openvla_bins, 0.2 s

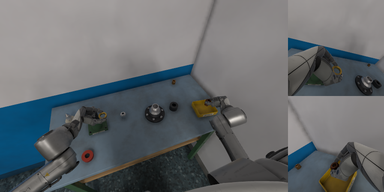R 405 30 835, -44 -3 90, 82 -43 38, 15, tips 15 28 134, 16 70 135, 7 48 68, -11 47 60. L -199 90 637, 70 9 71, 50 64 -57, 19, tips 14 -25 134, 16 -72 135, 7 -48 68, -11 -46 60. Base. Head -20 48. Camera 738, 0 -67 -75

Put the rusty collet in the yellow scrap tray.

128 130 131 128 128 128 0 128 128 128 128 128 128 128 128 128 128 128 128 128 128 128 128 128 128 9 128 128 128 128 128 128 128 128 128 128 128 128 128 128 128 128 128
